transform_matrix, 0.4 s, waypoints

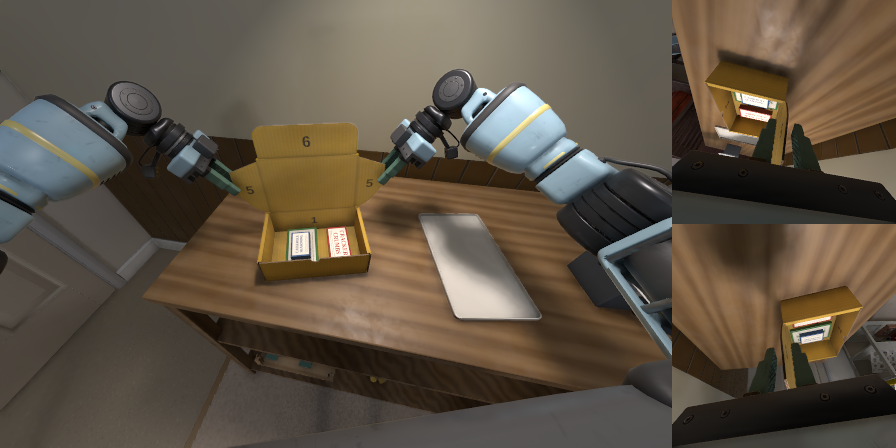R 646 -176 173, 2 57 -82, -100 1 -1, 22. L 652 173 168, 0 -57 -82, 100 0 0, 23. Base. Head -7 46. Camera 199 -10 481, 69 -8 -72, -12 -99 0
right matrix: -0.004 -1.000 0.019 0.646 -0.824 0.014 0.567 -0.176 -0.567 -0.014 -0.824 0.173; gripper: 0.022
left matrix: -0.003 1.000 0.001 0.652 0.819 0.003 -0.574 0.173 -0.574 -0.001 -0.819 0.168; gripper: 0.023
base: 0.000 0.000 0.000
head: -0.119 0.800

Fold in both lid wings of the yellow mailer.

right matrix: -0.004 -1.000 0.020 0.645 -0.824 0.014 0.567 -0.176 -0.567 -0.014 -0.824 0.173; gripper: 0.018
left matrix: -0.003 1.000 0.001 0.651 0.819 0.003 -0.574 0.174 -0.574 -0.001 -0.819 0.168; gripper: 0.019
